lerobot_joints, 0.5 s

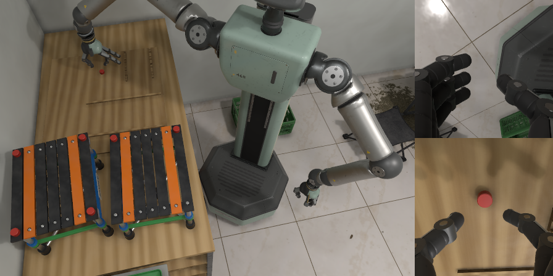R joints 32 116 -86 77 -42 31 -61, 114 -797 912, 0 0 -100, -61 79 0, 46, tips 0 -33 145, 23 103 129, 0 30 147, -23 102 129. L joints 41 55 -132 95 -5 -31 -155, 154 354 535, 0 0 -100, 0 -100 0, 30, tips 0 25 145, 23 -23 146, 0 -23 146, -23 -23 146. Torso joints 754. Base. Camera 919 194 2050, -48 -24 -84, -44 90 0
{"right_j1.pos": 31.5, "right_j2.pos": 115.6, "right_j3.pos": -85.9, "right_j4.pos": 77.5, "right_j5.pos": -42.4, "right_j6.pos": 31.3, "right_j7.pos": -60.6, "right_grip.pos": 36, "right_thumb_x.pos": 0.0, "right_thumb_y.pos": -33.0, "right_thumb_z.pos": 145.0, "right_index_x.pos": 23.0, "right_index_y.pos": 102.8, "right_index_z.pos": 129.0, "right_middle_x.pos": 0.0, "right_middle_y.pos": 30.4, "right_middle_z.pos": 147.0, "right_ring_x.pos": -23.0, "right_ring_y.pos": 102.4, "right_ring_z.pos": 129.1, "left_j1.pos": 40.6, "left_j2.pos": 55.1, "left_j3.pos": -131.6, "left_j4.pos": 95.1, "left_j5.pos": -4.5, "left_j6.pos": -30.8, "left_j7.pos": -155.2, "left_grip.pos": 24, "left_thumb_x.pos": 0.0, "left_thumb_y.pos": 24.7, "left_thumb_z.pos": 144.8, "left_index_x.pos": 23.0, "left_index_y.pos": -23.1, "left_index_z.pos": 146.3, "left_middle_x.pos": 0.0, "left_middle_y.pos": -23.1, "left_middle_z.pos": 146.3, "left_ring_x.pos": -23.0, "left_ring_y.pos": -23.1, "left_ring_z.pos": 146.3, "t1.pos": 754.2, "forward.pos": 0.0, "left.pos": 0.0, "turn_left.pos": 0.0}

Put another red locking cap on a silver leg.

{"right_j1.pos": 32.1, "right_j2.pos": 114.3, "right_j3.pos": -87.5, "right_j4.pos": 76.9, "right_j5.pos": -41.1, "right_j6.pos": 30.6, "right_j7.pos": -60.2, "right_grip.pos": 30, "right_thumb_x.pos": 0.0, "right_thumb_y.pos": -28.0, "right_thumb_z.pos": 145.0, "right_index_x.pos": 23.0, "right_index_y.pos": 102.9, "right_index_z.pos": 129.2, "right_middle_x.pos": 0.0, "right_middle_y.pos": 24.5, "right_middle_z.pos": 147.0, "right_ring_x.pos": -23.0, "right_ring_y.pos": 102.5, "right_ring_z.pos": 129.1, "left_j1.pos": 40.6, "left_j2.pos": 55.1, "left_j3.pos": -131.6, "left_j4.pos": 95.1, "left_j5.pos": -4.6, "left_j6.pos": -30.9, "left_j7.pos": -155.2, "left_grip.pos": 24, "left_thumb_x.pos": 0.0, "left_thumb_y.pos": 24.4, "left_thumb_z.pos": 144.2, "left_index_x.pos": 23.0, "left_index_y.pos": -23.2, "left_index_z.pos": 146.2, "left_middle_x.pos": 0.0, "left_middle_y.pos": -23.2, "left_middle_z.pos": 146.2, "left_ring_x.pos": -23.0, "left_ring_y.pos": -23.2, "left_ring_z.pos": 146.2, "t1.pos": 754.1, "forward.pos": 0.0, "left.pos": 0.1, "turn_left.pos": 0.0}
